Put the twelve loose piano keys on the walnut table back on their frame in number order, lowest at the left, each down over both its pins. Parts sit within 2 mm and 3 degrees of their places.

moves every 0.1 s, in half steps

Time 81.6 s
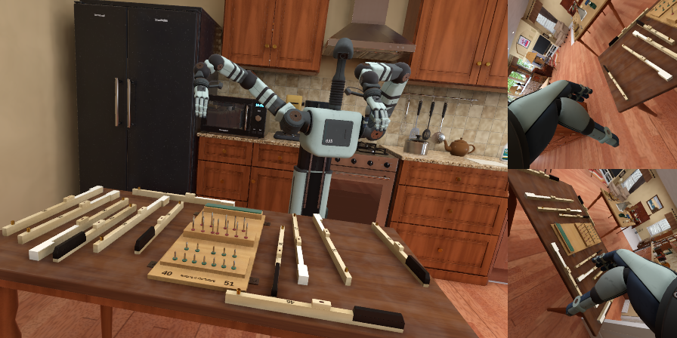C514 R451525571500600501516501401080t513490603i518589604m503590605r489590602e494482641 L613519540499600500484500599080t513510603i518411604m503411605r489410602e661461607

R502498502 L502498504
B501498499
B505493497
L500500500 B511486494
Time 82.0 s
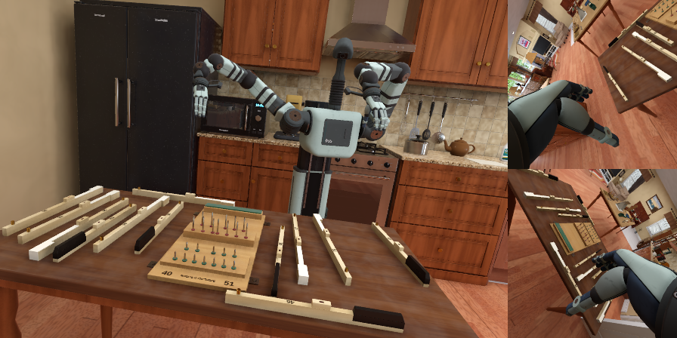C514 R450525571500600500516500401080t513490603i518589604m503590605r489590602e493482640 L611518539499600500484500599080t513510603i518411604m503411605r489410602e659461605

B516480491
B520473487
B525467485
B529461483
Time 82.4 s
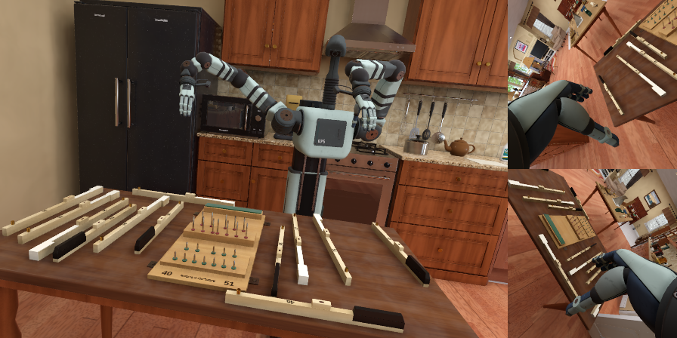C514 R435525565501600501512501401080t513490603i518589604m503590605r489590602e483482634 L595518527499600500488500599080t513510603i518411604m503411605r489410602e647461593

B532456480
B535453478
B538450477
B539447476
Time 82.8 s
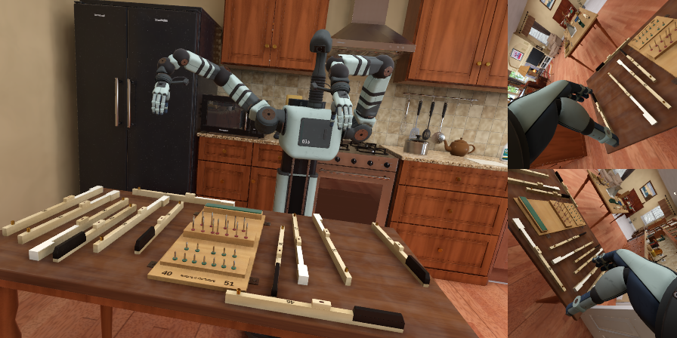C514 R414526558501600501506501400080t513490603i518589604m503590605r489590602e464482623 L572519511499600500494500600080t513510603i518411604m503411605r489410602e626461572

B540445475
B541444475
B541444475
R502498504 B540445475
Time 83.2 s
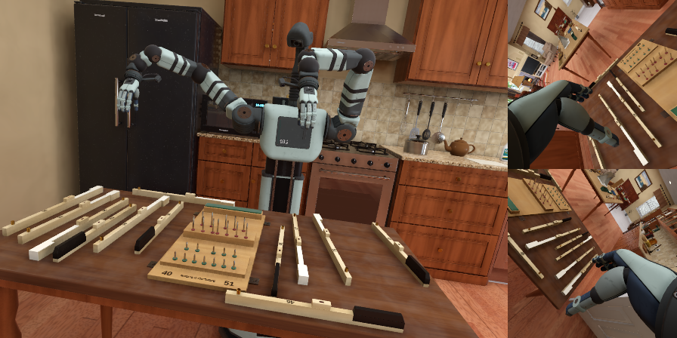C514 R382526551501600501497501400080t513490603i518589604m503590605r489590602e441482613 L535519490500600500503500600080t513510603i518411604m503411605r489410602e598461549

B539447476
B537450477
B534455479
B531459481
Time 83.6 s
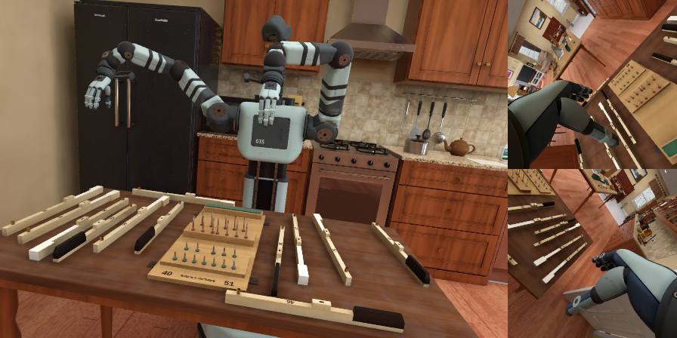C514 R357526547501600501490501400080t513490603i518589604m503590605r489590602e419482605 L505519476500600500510500600080t513510603i518411604m503411605r489410602e572461530

B527464484
B523469486
B519475488
B514481491
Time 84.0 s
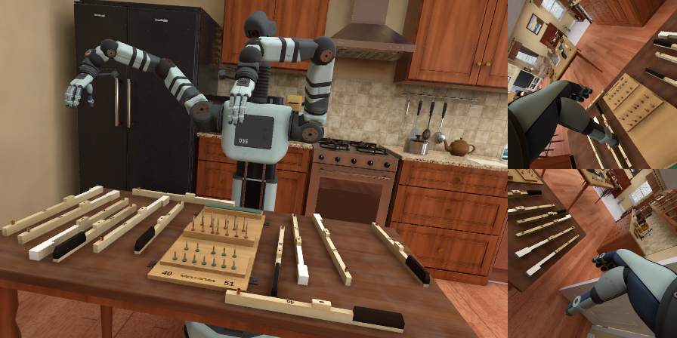C514 R343526546501600501487501401080t513490603i518589604m503590605r489590602e405482601 L489519469500600500513500599080t513510603i518411604m503411605r489410602e554461519

B509488495
hold
hold
hold
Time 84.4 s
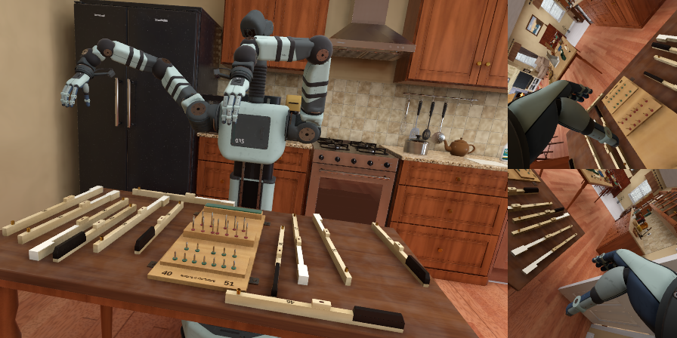C514 R340525546501600501486501401080t513490603i518589604m503590605r489590602e402482600 L485518467499600500514500599080t513510603i518411604m503411605r489410602e551461516

hold
hold
hold
hold
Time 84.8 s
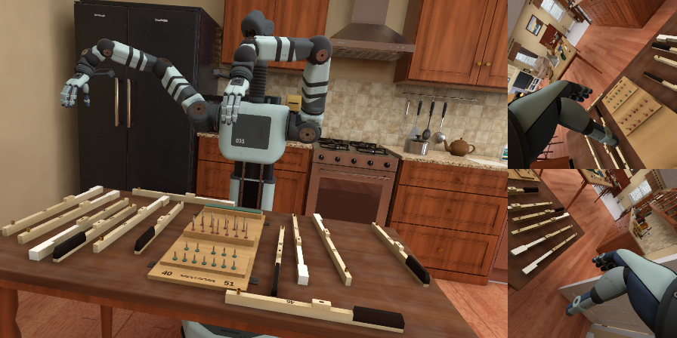C514 R340526546501600501486501401080t513490603i518589604m503590605r489590602e402482599 L485519467500600500514500599080t513510603i518411604m503411605r489410602e550461516

hold
hold
hold
hold
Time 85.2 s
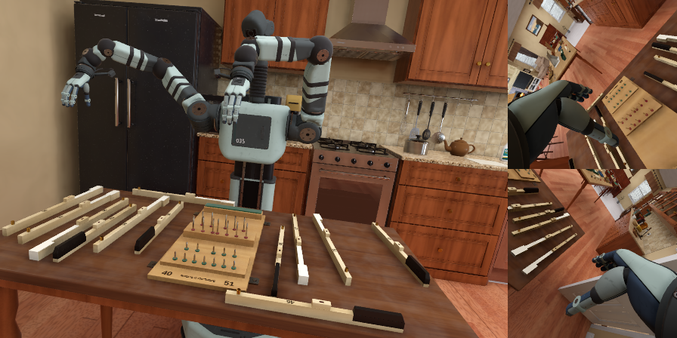C514 R340525546501600501486501401080t513490603i518589604m503590605r489590602e402482600 L485518467499600500514500599080t513510603i518411604m503411605r489410602e550461516

Ri499500500m500496500r500499500
Ri498500500m500476497r500485501
Ri496500500m501455480r501459492
Ri496500500m502455466r502447467
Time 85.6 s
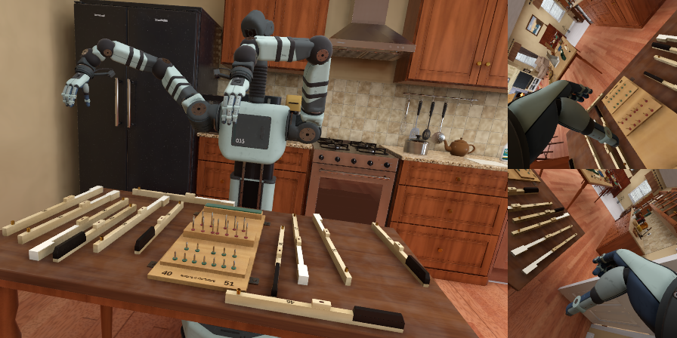C514 R340525546501600501486501401069t513490603i515589604m504554595r490560600e402482600 L485519467499600500514500599080t513510603i518411604m503411605r489410602e550461516

Rm501473462r502463457
Rr502484466
hold
Rr500499494
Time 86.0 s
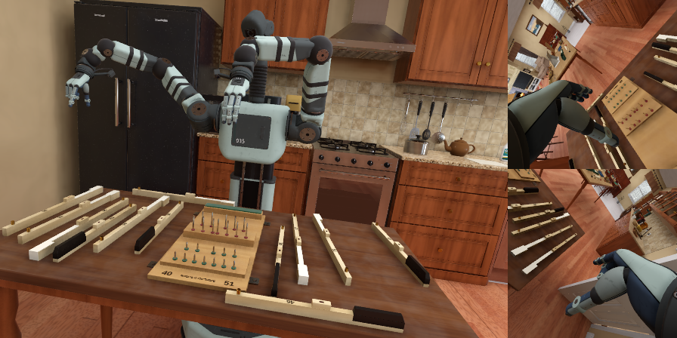C514 R340525546501600501486501401060t513489603i513588604m505537563r492533559e402482600 L485519467499600500514500599080t513510603i518411604m503411605r489410602e550461516

Rr500500496
R502500502r500501497
R498508500496498498500
R492520497490496497500
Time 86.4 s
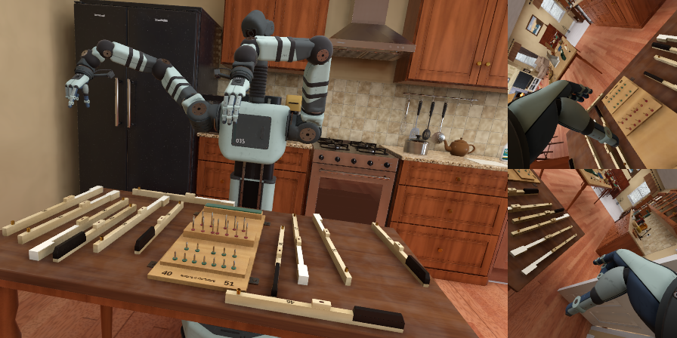C514 R339527545502600498487499401060t513489603i513588604m505537563r492534556e401483600 L485519467499600500514500599080t513510603i518411604m503411605r489410602e550461516

R485532496485494496500
R481542492483490494500e476534503
R481552488479488492500e472542501
R484562480475484493500e468554501
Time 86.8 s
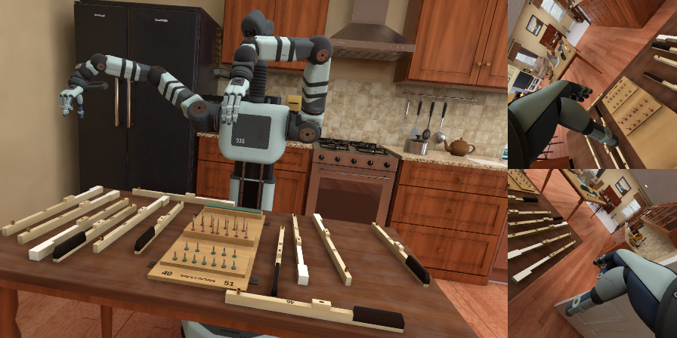C514 R335537542508598484494485401060t513489603i513588604m505537563r492534556e396491601 L485519467499600500514500599080t513510603i518411604m503411605r489410602e550461516

R487572471473482493500e463566496
R492580465471478493500e461572488
R499584456471474495500e459576478
R508586445472470497500e462576468
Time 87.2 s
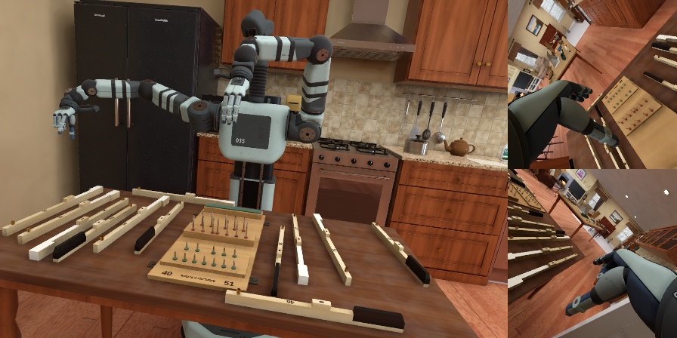C514 R334555532517592466511464407060t513489603i513588604m505537563r492534556e388506598 L485518467499600500514500599080t513510603i518411604m503411605r489410602e550461516

R521584433472464499500
R535578428474460503500
R544570421475456509500
R556560420475452513500
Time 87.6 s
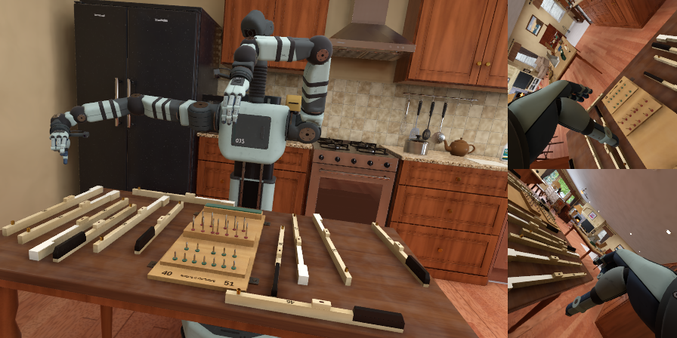C514 R340571518526586456536449421060t513489603i513588604m505537563r492534556e381522587 L485519467499600500514500599080t513510603i518411604m503411605r489410602e550461516

R562548421478448518500e482550425 Le494500501
R564534425480444522500e487540419
R571524426481438528500e490530409
R565514433483442530500e497516414
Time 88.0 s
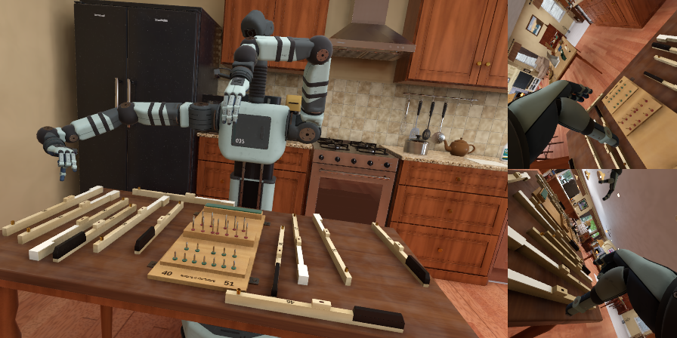C514 R355580498532584456575449457060t513489603i513588604m505537563r492534556e378531569 L485518467499600500514500599080t513510603i518411604m503411605r489410602e550461516

R556498444484444534500
R550492456486446536500
R541490465490450535500
R531484471490454535500
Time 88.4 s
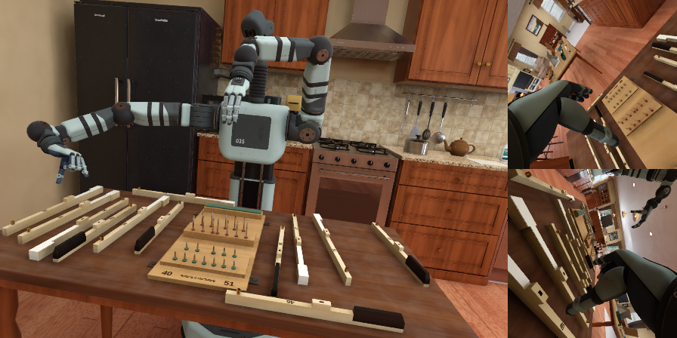C514 R364579489525588459596471496060t513489603i513588604m505537563r492534556e379530553 L485519467499600500514500599080t513510603i518411604m503411605r489410602e550461517

R524482475491458533500e511478449
R516480482493464529500e510476459
R511480487495470525500e510482465
R507484491496478521500
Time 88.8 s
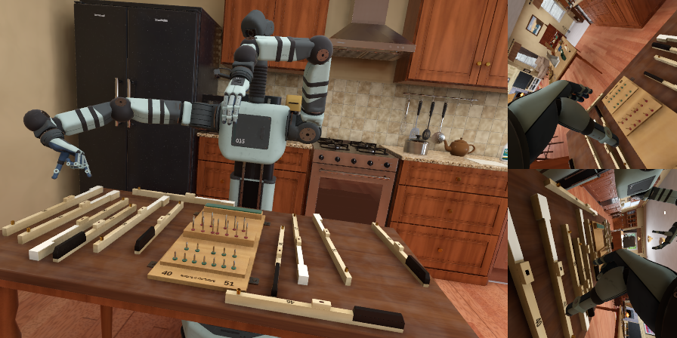C514 R366575484517590461597492523060t513489603i513588604m505537563r492534556e381525544 L485518467499600500514500599080t513510603i518411604m503411605r489410602e550461517

R506486495498484514500
R506492499499492508500
hold
R502496502500500500500
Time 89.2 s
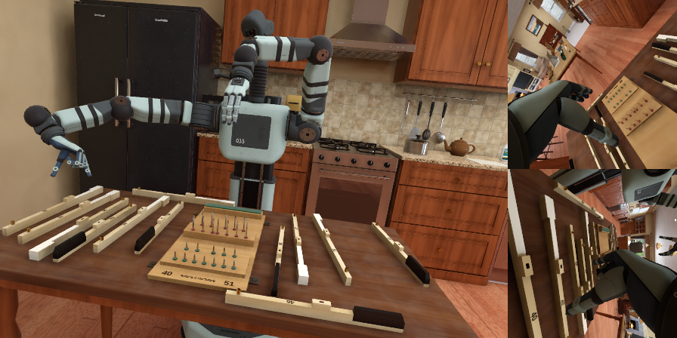C514 R367574484514591461596497528060t513489603i513588604m505537563r492534556e382524541 L485519467499600500514500599080t513510603i518411604m503411605r489410602e550461517

hold
hold
hold
R504498504
R506498503
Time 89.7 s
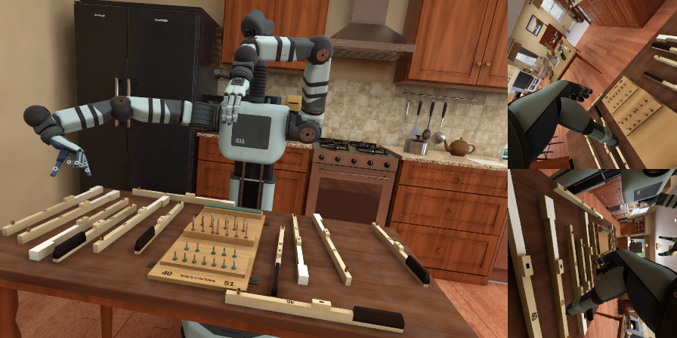C514 R367574484514591461596497528060t513489603i513588604m505537563r492534556e382524541 L485519467499600500514500599080t513510603i518411604m503411605r489410602e550461517

R507496505
hold
hold
hold
R504502520504490502500t500503501i500497501 L513504491
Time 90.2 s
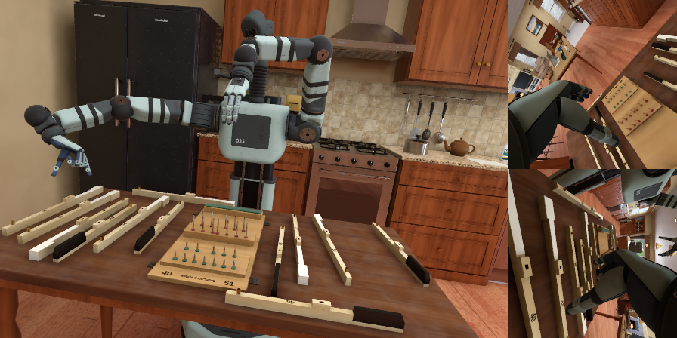C514 R367573484514591461596497528060t513489603i513588604m505537563r492534556e382524542 L485519467499600500514500599080t513510603i518411604m503411605r489410602e550461517

R502508540509476505500t500506501i500494501e502490504 L525510475
R498518561515454508500t500509501e504480496 L545520455500498500500
R494526571520432514500i500496500e512476477 L566532437
R488532558522416522500t500505500i500500499e523480447 L582540425500498500500
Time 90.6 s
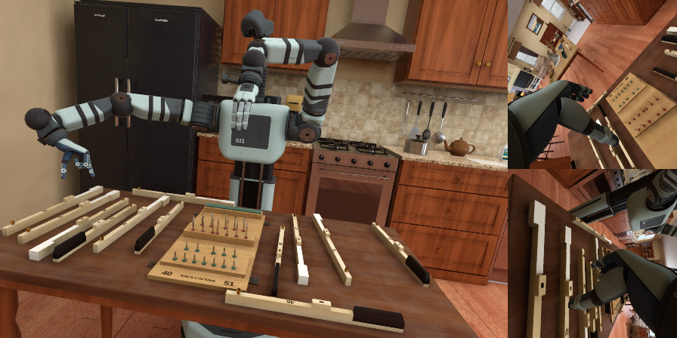C514 R366578496519595476582498558047t513498605i513579607m505537563r492534556e382520541 L494523458500600500513500599080t513510603i518411604m503411605r489410602e557463511

R481536532523408530500t500503500i500502499e538488420 L594544420
R478534498520412532500i500503498e550504406 L601546425500498500500
R477528472513424529500i500503498e553518412 L602546435500496500500
R482520468506444519500i500504498e542522437 L601546445
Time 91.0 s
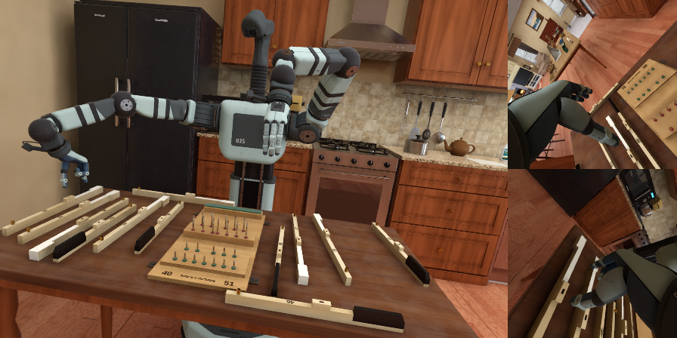C514 R361585499508600498537499593044t513501604i513577607m505537563r492534556e392520523 L512532442500600501512499599080t513510603i518411604m503411605r489410602e572470504

R489510475501466512500t500506500i500503499m500500499r500500499e526518465 L602546455498496500500
R497504488501484506500t500519500i500489501m500500497r500500498e514512484 L603546467
Rt500499500i500505498m500499500r499500500 L606544475500498500500
R504498502498500502500t500494500i500507498m500500501r500500501 L607546483500496500500
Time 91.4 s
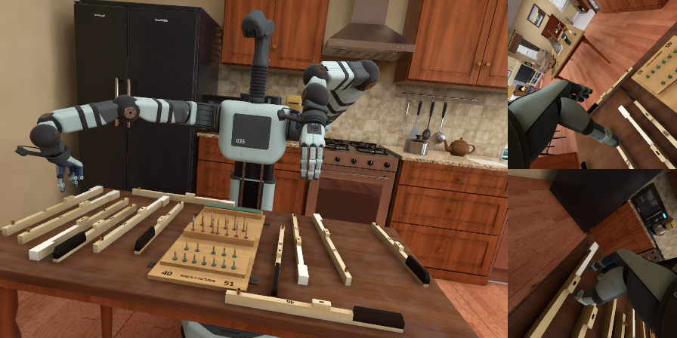C514 R358588494501600501515499599029t513511605i513570608m505537561r492534555e395522518 L537544431500600500509500600080t513510603i518411604m503411605r489410602e587478503

Rr500500501 L607548488
L608546498500498500500
L610546508500498500500
Ri500504498 L611546520500496500500e576554536
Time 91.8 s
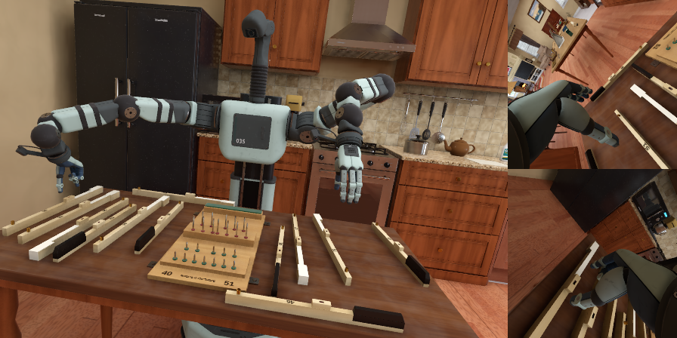C514 R358588494500600500515500599043t513501605i513577607m505537563r492534556e395522518 L558553430500600500507500600080t513510603i518411604m503411605r489410602e603487508

Rt500511500i500497500m500500499r500500499 L614544528
Rt501528498i501479501m500500497r500500498 L617544538500496500500
Rt502541491i502463495r500500497 L618544546
Rt500490499i499513497m500500501r500500501 L617546556500496500500
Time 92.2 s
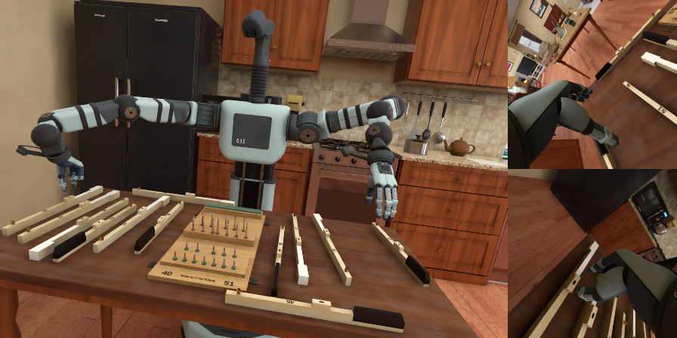C514 R358588494500600500515500599019t513518605i514563608m505537561r492534554e395522518 L584563436500600500504500600080t513510603i518411604m503411605r489410602e621502521

Rt499476501i499523497 L615546562
Rt499488503i498512499e502502500 L606544565e538664570
Rt500507500i500487498 L595546564500498500500e513650561
Rt500509499i500488499 L576558556e503588562
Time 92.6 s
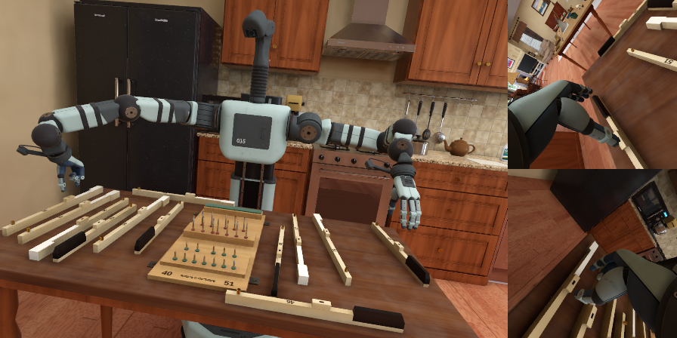C514 R359587494500600500515500599025t513514605i512566606m505537562r492534555e395522518 L610575451499600499503501600080t513510603i518411604m503411605r489410602e629535537

Rt500499500i500499500 L553564543e500542552
Rt500492500i500507500 L529554525e502512536
Rt500489500i500510500 L511536509500498498500e502500516
Rt500489500i500511500 L500520502e500500502
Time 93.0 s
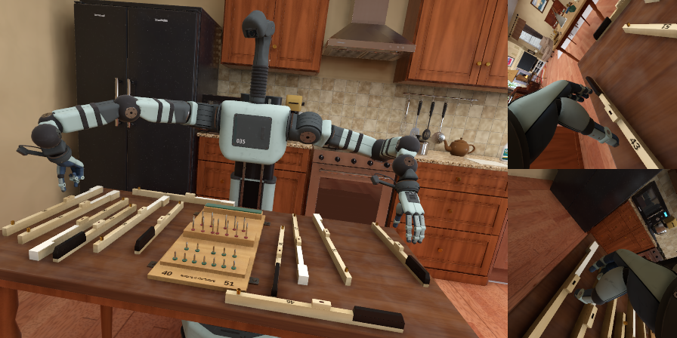C514 R359588494500600500515500599026t513513605i513566606m505537562r492534556e395522518 L617586457499600500502500600080t513510603i518411604m503411605r489410602e629541546

Rt500490500i500509500 Le500500498
Ri500506500
hold
hold
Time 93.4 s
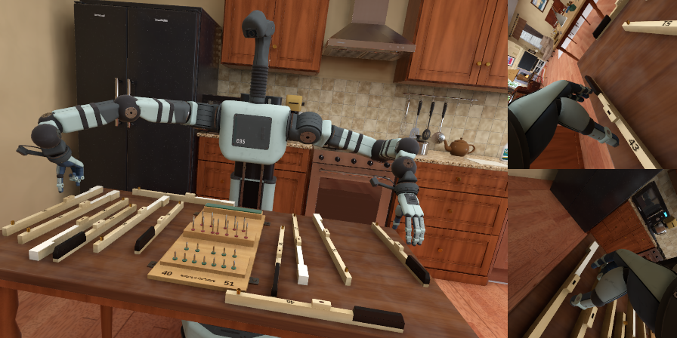C514 R359588494500600500515500599043t513501605i513577606m505537562r492534556e395522518 L617588457500600500501500600080t513510603i518411604m503411605r489410602e629542546

hold
R498500502 L500498504
R496500502 L500496504
hold
hold
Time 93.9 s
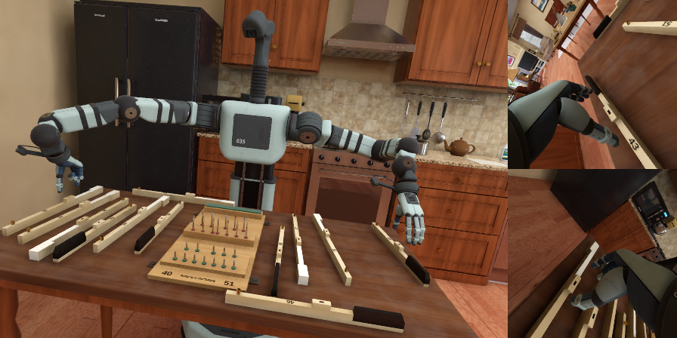C514 R358588494500600500515500599043t513501605i513577606m505537562r492534556e395522518 L617588457500600500501500600080t513510603i518411604m503411605r489410602e629542546

hold
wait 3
R500510502t500503500i500498500
R500522502502498500500t500506500i500494500
R500530502t500509500i500491500
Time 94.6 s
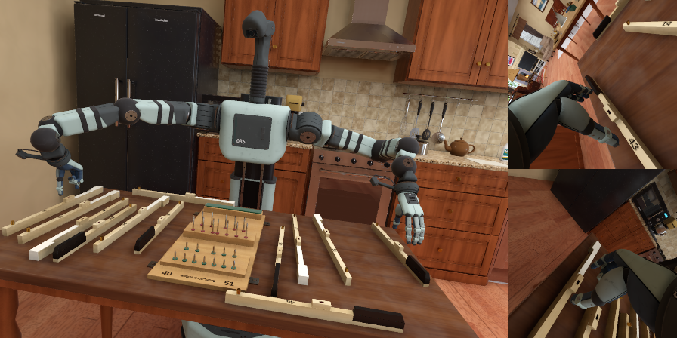C514 R358591494500600501514499599038t513505605i513573606m505537562r492534556e395524518 L617588457500600500501500600080t513510603i518411604m503411605r489410602e629542546

R500534502t500511500i500489500
R500528502t500510500i500489500
R500520502t500509500i500496500
R500510502t500501500i500496500
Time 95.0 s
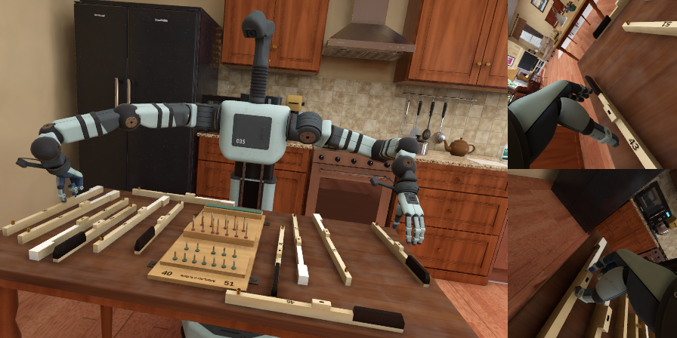C514 R358597494500600501514499599022t513515605i513563606m505537562r492534556e395529518 L617587457500600500501500600080t513510603i518411604m503411605r489410602e629542546

Rt500498500i500497500
Rt500504499i501490498m500500499r500500499
Rt501514497i502483496m500500497r500500497
Rt501517496i502481495
Rm500500497
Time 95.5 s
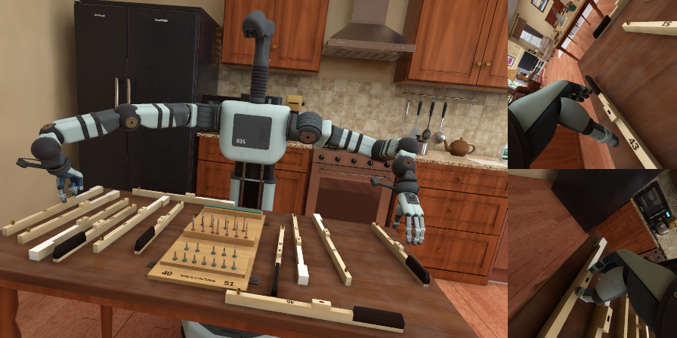C514 R358597494500600501514499599019t513516604i513559605m505537560r492534553e395529518 L617588457500600500501500600080t513510603i518411604m503411605r489410602e629542546

Rr500497499
Rt501516497
hold
Rr500498501
hold
Rr500499502
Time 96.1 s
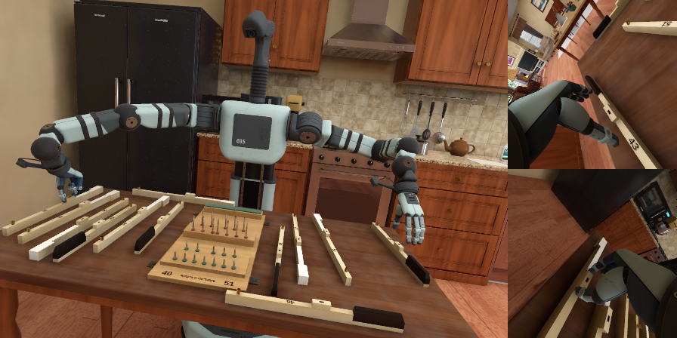C514 R358597494500600501514499599019t513516604i513559605m505537558r492530554e395529518 L617588457500600500501500600080t513510603i518411604m503411605r489410602e629542546

hold
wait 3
R500484500
R502462500
R502428502
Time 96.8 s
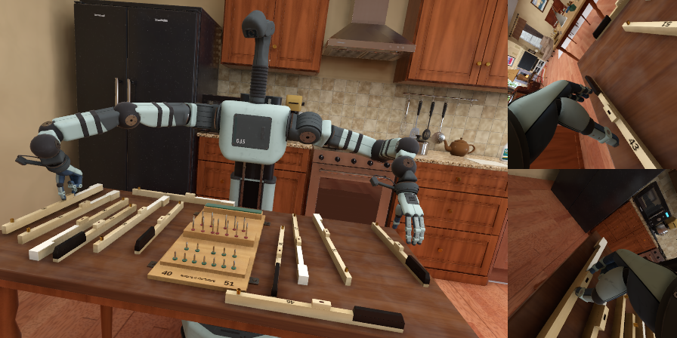C514 R358593493500600501514499599019t513516604i513559605m505537558r492530554e395527518 L617588457500600500501500600080t513510603i518411604m503411605r489410602e629542546

R504402504500502500500
R516404500500512500500e510418501
R531422493500524500500
R550454483500540500500
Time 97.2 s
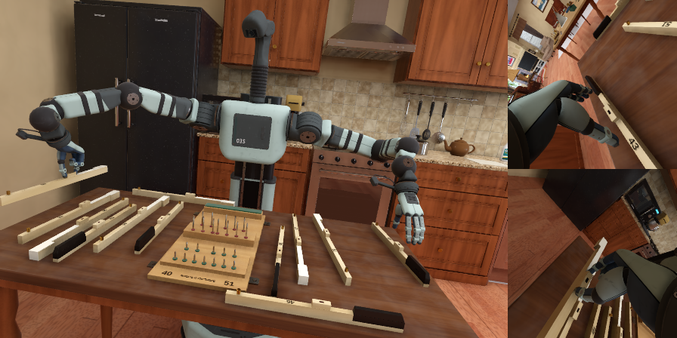C514 R361574492500600501524499597019t513516604i513559605m505537558r492530554e397510518 L617587457500600500501500600080t513510603i518411604m503411605r489410602e629542546

R568480475500556500500
R587494469500572500500
R601496465498582500500
R609496464498586500500
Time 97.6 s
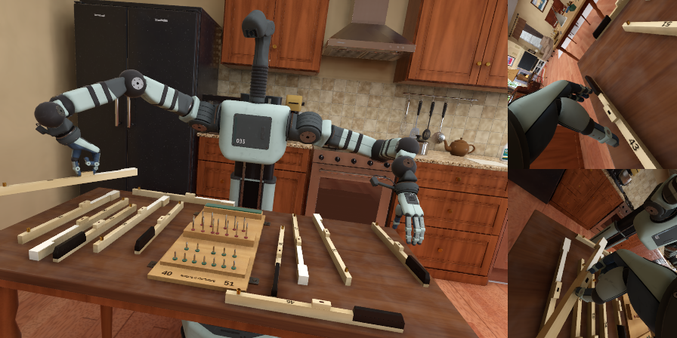C514 R379571485499600501569500573019t513516604i513559605m505537558r492530554e399500521 L617588457500600500501500600080t513510603i518411604m503411605r489410602e629541546

R611496462498588500500
R610496460498590498500
R610498460498590498500
R611498462500590500500
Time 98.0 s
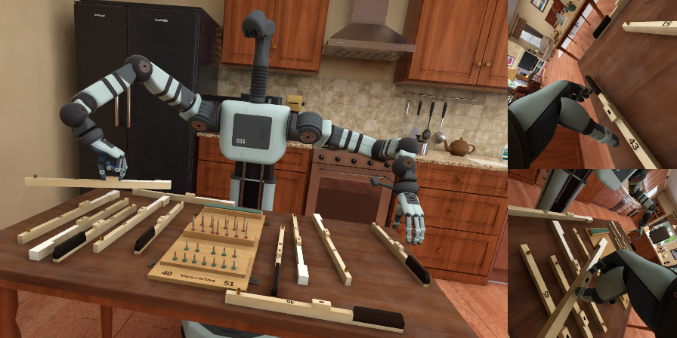C514 R403571477499600500599501514019t513516604i513559605m505537558r492530554e402487526 L617588457500600500501500600080t513510603i518411604m503411605r489410602e629542546

R608496460500590500500
R608496460498590500500
R608496460498590502500
R608496460498590502500e543462503
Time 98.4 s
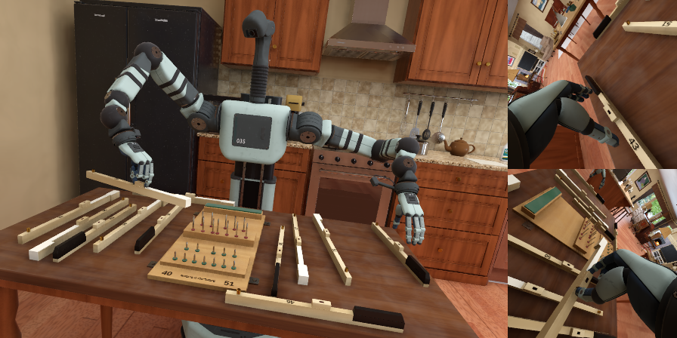C514 R424571469499600501590502456019t513516604i513559605m505537558r492530554e409476531 L617588457500600500501500600080t513510603i518411604m503411605r489410602e629541546

R608496460498590500500
R604496461498588500500
R602496461500586500500
R597498465500580500500
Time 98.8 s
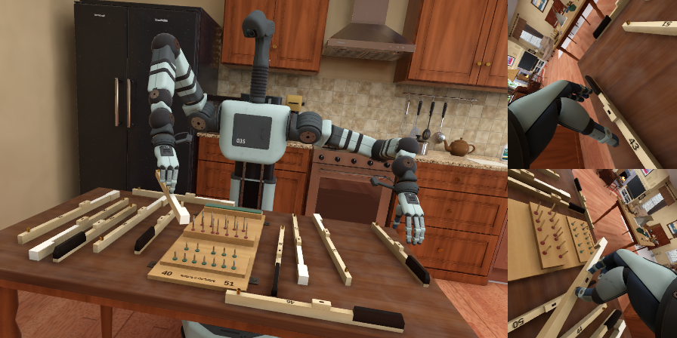C514 R450570459499600503535503406019t513516604i513559605m505537558r492530554e427469526 L617588457500600500501500600080t513510603i518411604m503411605r489410602e629541546

R587500469498572500500
R568506475498556500500
R548512483500540500500
R525512491500526498500
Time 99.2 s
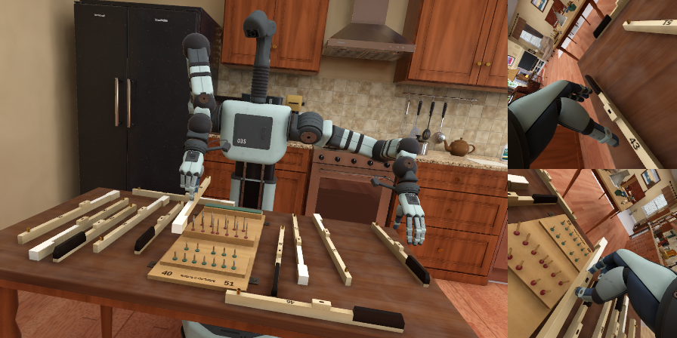C514 R465572454499600502495502400019t513516604i513559605m505537558r492530554e451469519 L618588457500600500501500600080t513510603i518411604m503411605r489410602e629541546

R510508497500512498500
R502504502
hold
hold
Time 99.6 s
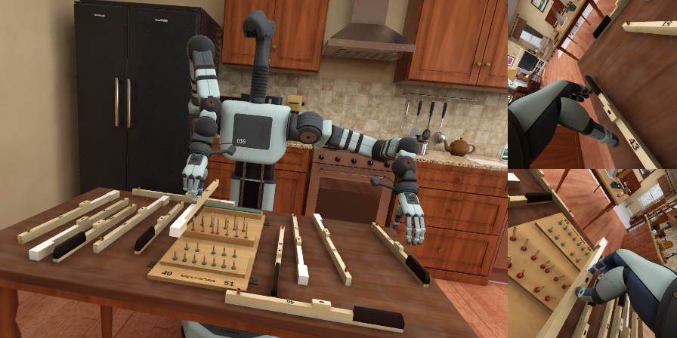C514 R468573453500600503487502401019t513516604i513559605m505537558r492530554e454470518 L618588457500600500501500600080t513510603i518411604m503411605r489410602e629541546

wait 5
R496498502
hold
hold
hold
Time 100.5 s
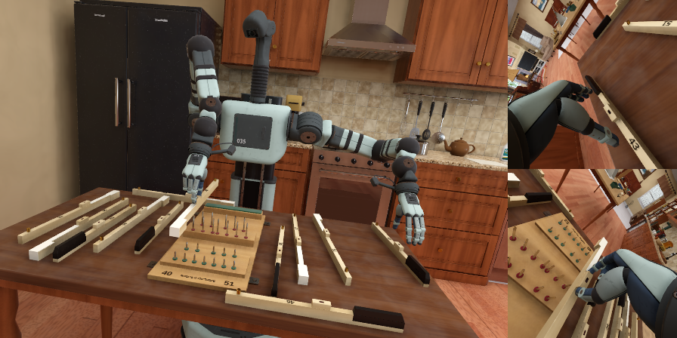C514 R468573453500600503487502401019t513516604i513559605m505537558r492530554e454470518 L618588457500600500501500600080t513510603i518411604m503411605r489410602e629541546

R494506499502500498500
R490514497501502494500
R490514497501502494500
R494508499502500496500
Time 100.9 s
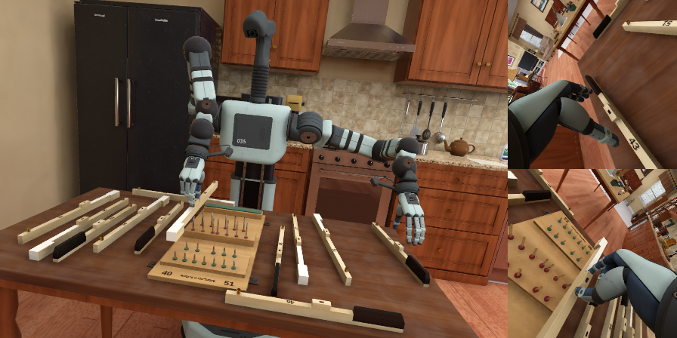C514 R466576452503600504486504401019t513516604i513559605m505537558r492530554e451471516 L618588457500600500501500600080t513510603i518411604m503411605r489410602e629541546

R496508500
R498514502
R498518502
R498516502
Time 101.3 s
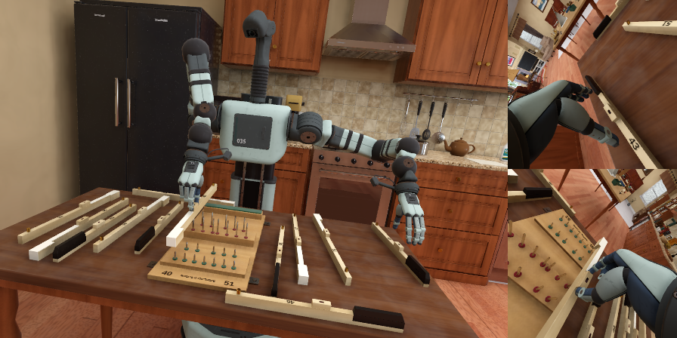C514 R466579452503600504487504401019t513516604i513559605m505537558r492530554e451473514 L618588457500600500501500600080t513510603i518411604m503411605r489410602e629541546

R498510502
hold
hold
hold
hold
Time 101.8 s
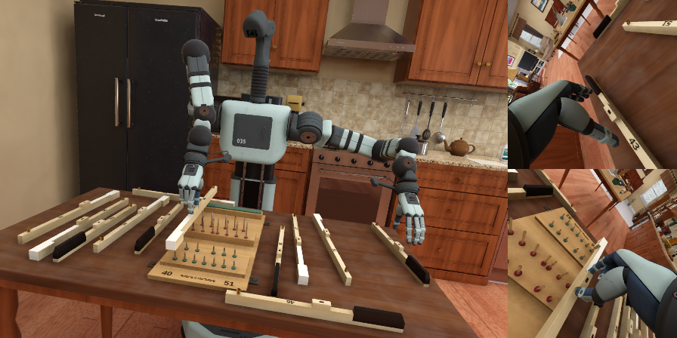C514 R466580452503600504487504401019t513516604i513559605m505537558r492530554e451474513 L618588457500600500501500600080t513510603i518411604m503411605r489410602e629541546

R498508502
R500516502502498502500
R500518502
R498516502500500502500
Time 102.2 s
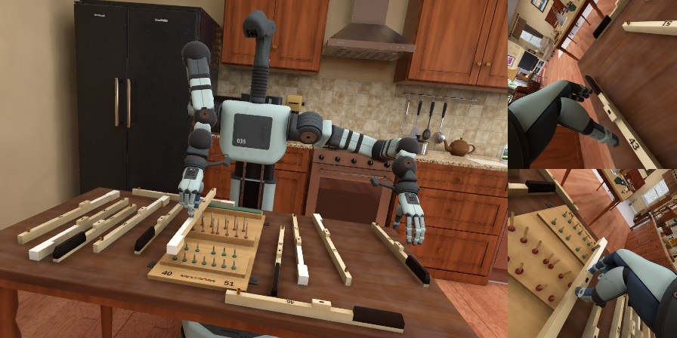C514 R466583452502600505487505401019t513516604i513559605m505537558r492530554e452476512 L618588457500600500501500600080t513510603i518411604m503411605r489410602e629541546

R498514502
R498512502
R498514504496500500500
R499514506492500501500 L498498502
